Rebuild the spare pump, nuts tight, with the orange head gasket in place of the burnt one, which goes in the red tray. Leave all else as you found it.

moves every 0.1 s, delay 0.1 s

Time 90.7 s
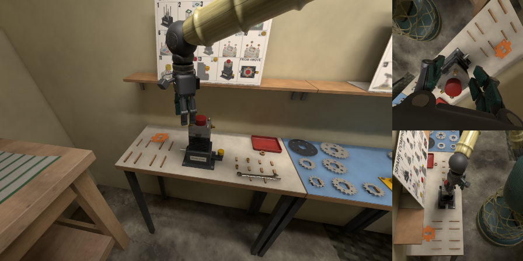C534 R491566368500600500466500594065e584471300

R500515501500500500460
R500518501500500500460e500505507
R500515500500500500478
R500509500
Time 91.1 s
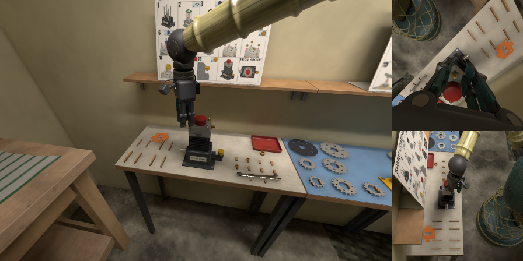C534 R491571369500600500466500594020e583473302

R500503500500500500480
hold
hold
hold
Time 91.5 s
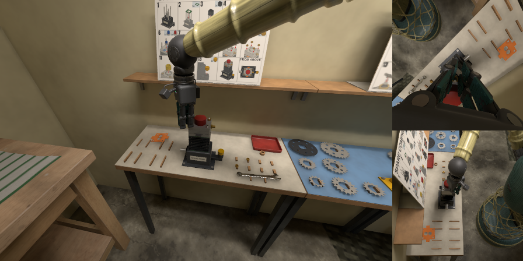C534 R491573369500600499466501594012e583473303

R500500500501496500500
R502500497501479500500e515509508
R504499494501460500500
R506499494500452500500e531524518
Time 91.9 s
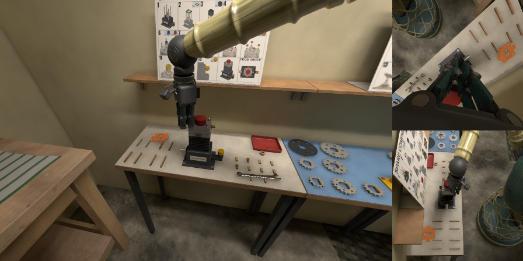C534 R492573368501600501447500585012e589476305

R508499494500451500500e532527520
R509499496499451500500e530527519
R509499497499454500500e525524517
R506499499500471500500e515516510
